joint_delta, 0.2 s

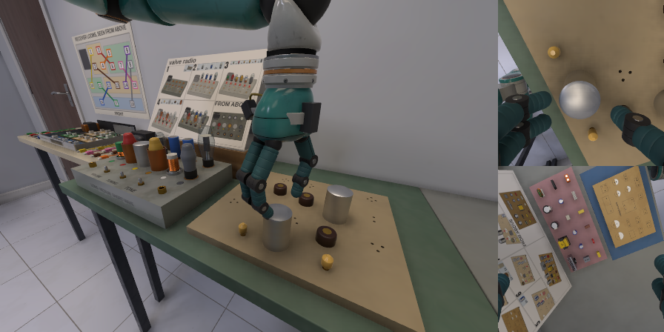R joints -26 111 70 116 -58 106 132, 297 -365 334, 0 1 -100, 0 100 1, 126, tips 0 -75 146, 12 74 147, -12 74 147. L joints 85 75 -77 131 -93 79 69, 356 213 89, 1 0 -100, 100 -10 1, 53, tips 0 36 146, 12 -34 146, -12 -35 146. Torso joints 466. Base. Head 49 23. Camera 168 70 235, 61 69 -39, 75 -66 0

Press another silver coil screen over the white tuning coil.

L498501499500498498498501t500500500i500500500m500500500 B500500500
